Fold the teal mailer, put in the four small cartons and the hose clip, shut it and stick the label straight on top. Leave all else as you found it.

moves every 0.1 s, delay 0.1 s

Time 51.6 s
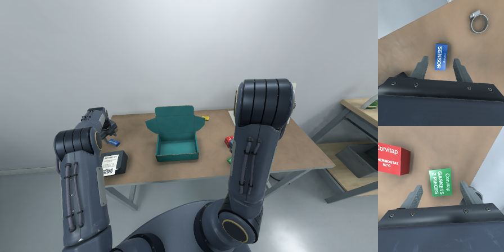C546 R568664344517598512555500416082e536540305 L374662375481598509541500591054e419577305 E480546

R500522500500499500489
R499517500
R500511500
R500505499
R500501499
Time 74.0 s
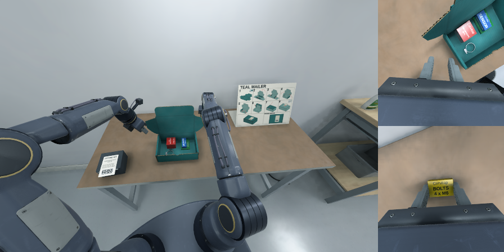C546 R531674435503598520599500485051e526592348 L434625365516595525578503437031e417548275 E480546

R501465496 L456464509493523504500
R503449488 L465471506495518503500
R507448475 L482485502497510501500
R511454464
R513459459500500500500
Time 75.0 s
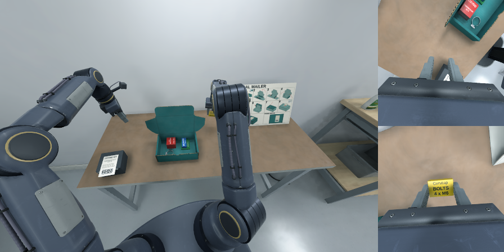C546 R539638406502598521599500490051e530548318 L418612369517598511556500417031e414555283 E480546

R495489444499495499500
R486497445499495499500
R477505447500496500500
R468510453500496500500
R461514459499495500500
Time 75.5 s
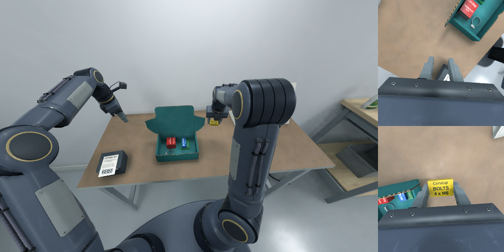C546 R533635379500598522600500497051e536537297 L418612369517598512556500417031e414555284 E480546

R457516467499495500500e482497488
R453519472500496500500
R451521475500496500500
R452523479500496500500
R456528481500496500500
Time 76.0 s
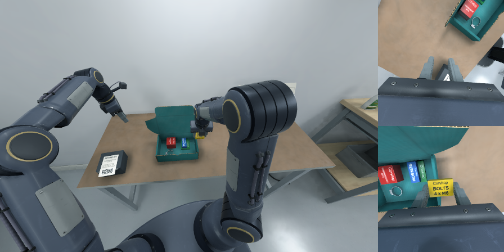C546 R510645364499598521600499505051e523537294 L418612369517598512556500417031e414555284 E480546

R461536483
R472544487
R486551494
R496546498
R500531499
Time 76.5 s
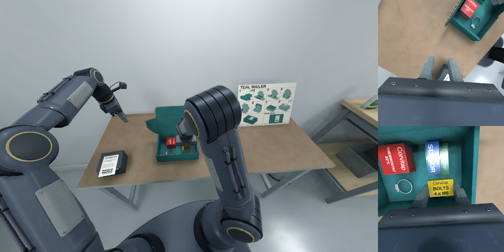C546 R495667358500598521600499508051e508546304 L418612369517598512556500417031e414555284 E480546

R501515499500500501500
hold
L501499499
hold
hold
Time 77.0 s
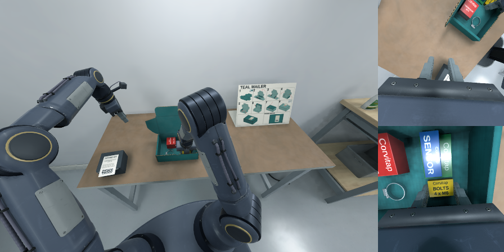C546 R495673358499598521600500508051e507548307 L418612369517598512556500417031e414555284 E480546

hold
hold
R501500500 L500499499
hold
R501500500
hold
hold
R501500500500500500510
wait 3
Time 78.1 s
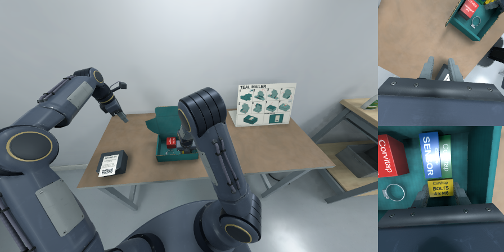C546 R495673358499598521600500508051e507548307 L418612369517598512556500417031e414555284 E480546

hold
hold
R500486499500498500471 L506504503502505495500
R500464499501494501500 L515513511505515487500
R500446499501486501500 L521520517507523480500
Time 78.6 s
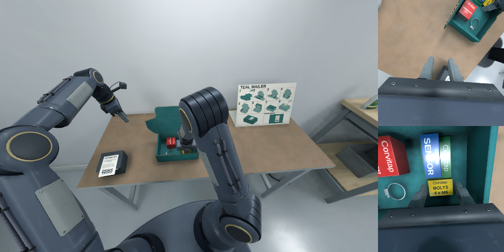C546 R495666358497598521599500512061e510544303 L420614371526596512548498413031e412557285 E480546

R502442500501475501500 L524521518508525477500
R507442502500467500500 L525521516508524477500
R513442505501464500500 L527523513508523479500
R518446507501464500500 L522518508506517484500
R522448511501464501500 L511509503503508492500
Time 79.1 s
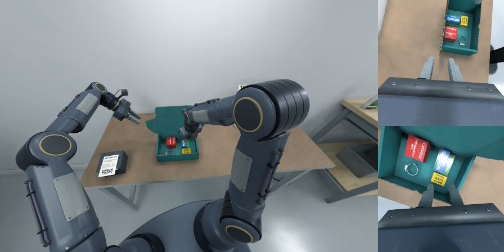C546 R498640360487597519583501556032e534536294 L431625378561579506511499401031e406573296 E480546

R526451517500464501500
R528456523500464501500 L501499498501500500500
R529462530501463501500e502505515
R529469536501463501500
R524484537501465500500
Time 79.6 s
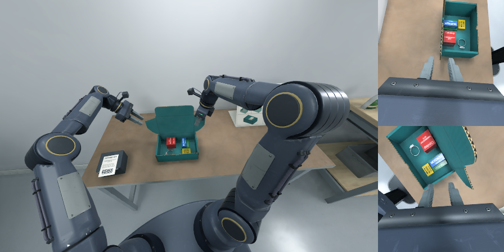C546 R513616373476597506527501596032e548537297 L433626379564577505507501400031e405578298 E480546

R518505538501468500500 L500499499
R509517528501477501500
R504512513501488501500
hold
hold
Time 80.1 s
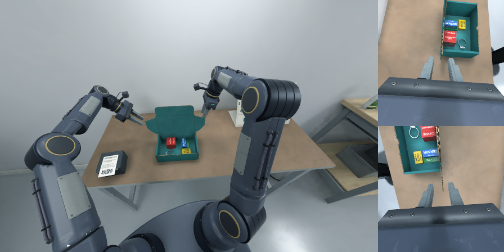C546 R519619385474596498492500600032e544543310 L433626379564577505507500400031e405577297 E480546

hold
hold
hold
R499500499 L500500499
hold
hold
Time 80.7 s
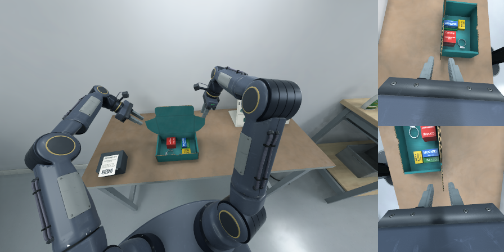C546 R518619385474597498493500600032e544543310 L433626379564577505507500400031e405578298 E480546

hold
R497509499499500500500 L507507499499500500500
R495520499 L514515499
R493526500 L519521500
R494524500499500499468 L517518500500500500470
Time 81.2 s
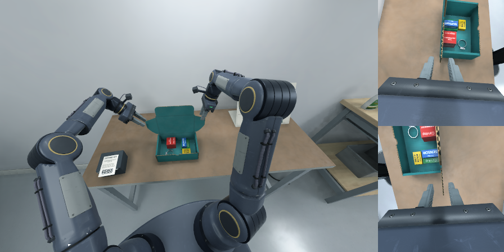C546 R517626385474597497492501600032e543544313 L437632379564577504507499400031e405578299 E480546

R496514499 L511511499
R498505499500500500500
hold
hold
hold
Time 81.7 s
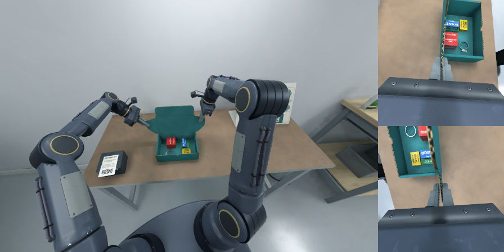C546 R515630385474597497492501600003e542545314 L440635379564577504507499400003e406579299 E480546

R500499498500501500500 L500499498500498500500
R500499496500508500500 L501499496500492500500
R500499494501516500500 L501499492500484500500
R499499490502524500500 L503499488502476500500
R498500486504529501500 L505499484503471500500
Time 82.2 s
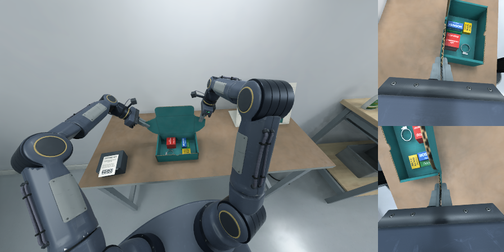C546 R516630383475597503513500599002e543542310 L441635377562577518528500404002e402570290 E480546

R497500484505534501500 L508500481505466499500
R496501482506537502500 L510501480506463499500
R494502481508539504500e500487467 L513503480508461498500
R493503482509539505500 L514504481509462497500
R491505482510539506500 L516506482510463495500
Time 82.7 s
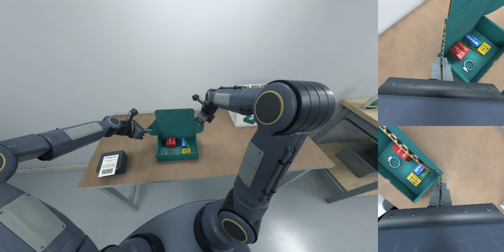C546 R513631375481593531571491570002e544535293 L445636368537569562581509442002e406550270 E480546

R491506482510538508500 L517507484511463494500
R490508482511536510500e462494471 L517508486513465492500e527496516
R490509483513533511500e443497469 L516509488514467491500e521508530
R491510484514528510500e437503470 L514511490515473491500
R493511485515523510500 L512512491516478492500
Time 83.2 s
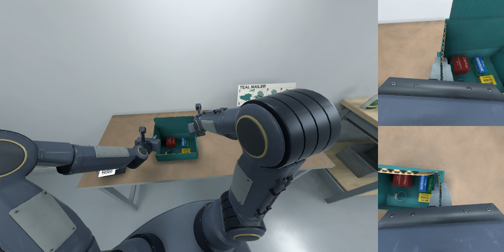C546 R509635368493581559599497515002e524533278 L452641361498548588600503501002e419550280 E480546

R497512486515513507500 L509512492517488495500
R500511488514505503500 L505510493515496499500
R502510490511500501500 L503508494512501501500
R502507493508499500516 L502506496508502502500
R502504495504499499500 L502503497505502501500
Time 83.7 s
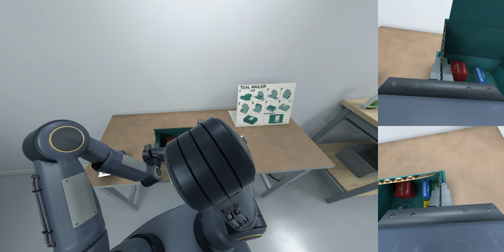C546 R508639363495565576600503504002e506539271 L454646358490527596599498511002e423561294 E480546

L501501499
R500500499
L501499499500500500500
hold
Re493504498
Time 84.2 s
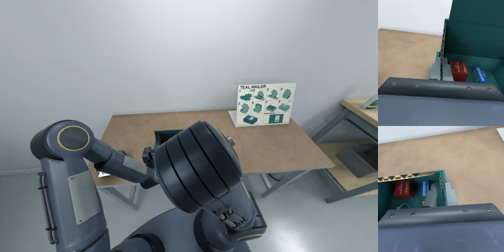C546 R508640362495563577600502505018e502540271 L454646358490525596599498511002e424563296 E480546

Re488506496
R501498497e488507492
R501488485e504499473
R504476472
R518474473497503495500
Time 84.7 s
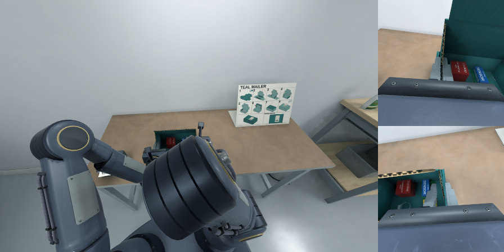C546 R509637359495563577600502505018e500541265 L454646358490525596599498511002e424563296 E480546

R534478483492505488500
R536477498488499479500 L501500500
R530472508487490473500
R522466516488484470500
R514463521489481470500
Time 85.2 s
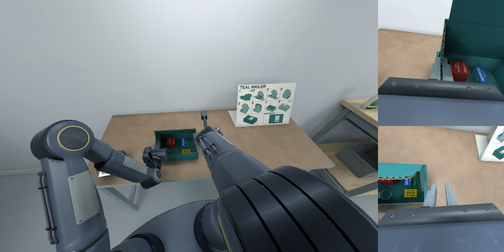C546 R522624355512574567595473513018e519536252 L454646358490525596599498511002e423563297 E480546

R506462524491478473500
R500463525492476476540
R489466523492473479540
R478471520491471482540
R467482513489470486537
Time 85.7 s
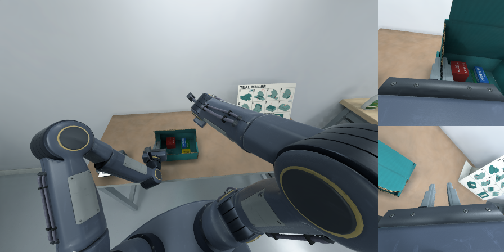C546 R520605368517578561556442559039e541532266 L454646358490525596599498511002e423563297 E480546

R459492505486468489500
R454500497483467490500
R453504493480467492500
R452507491478471495500
R454507491478476498500
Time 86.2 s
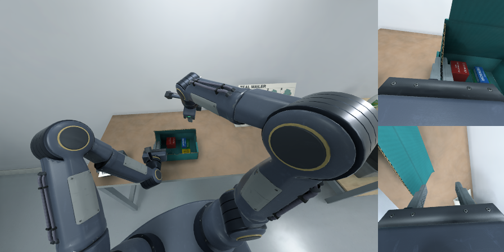C546 R497604368502592538505462592061e536532281 L454646358490525596599498511002e424563297 E480546

R469505493485486499500
R487502496494494500500
hold
R501499498500500501500
R500499499
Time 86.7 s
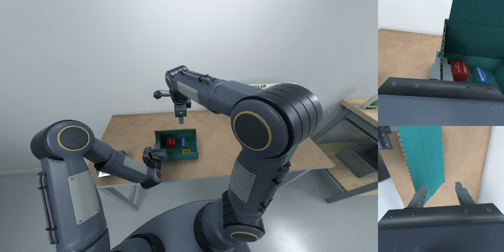C546 R490606366498597526493474596061e530534285 L454646358490525596599498511002e424563297 E480546

hold
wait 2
R501499499
R502499499
hold
hold
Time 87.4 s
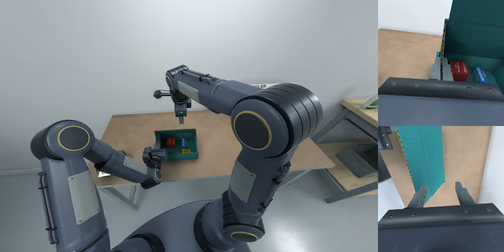C546 R490606367498597525493475596061e531534286 L454646358490525596599498511002e424563296 E480546

hold
R502511496
R503522492e497500497
R503527486
R502523483501500500500
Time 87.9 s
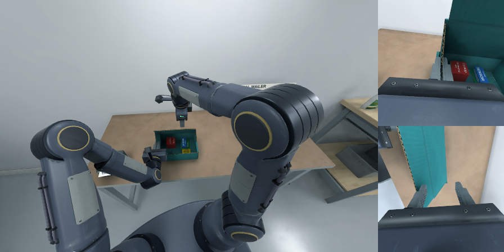C546 R491612365498597525493475596061e531534285 L454646358490525596599498511002e424563296 E480546

R502523484
R502525487
R502527490
R501527494
R501524498
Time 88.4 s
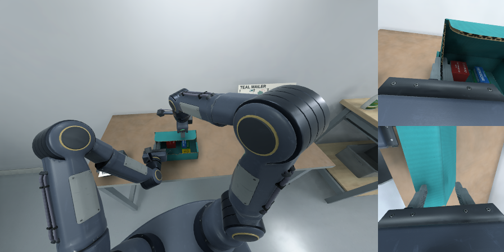C546 R491623359498597526493474596061e531533283 L454646358490524597599498510002e424563297 E480546

R500522502500500500497
R500520507
R500518510500500500485 L500499499499500500516
R500512506
R500505500 L501498496
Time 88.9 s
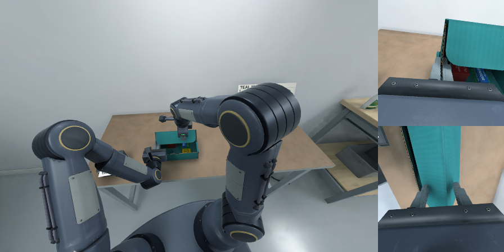C546 R491633361498597525493474596048e526535288 L454646358490524597599499511002e424563297 E480546

R500502496 L503494480
L501490465
L486489467
R500501499501500500500 L468489481
R500505495506500500500 L455483494
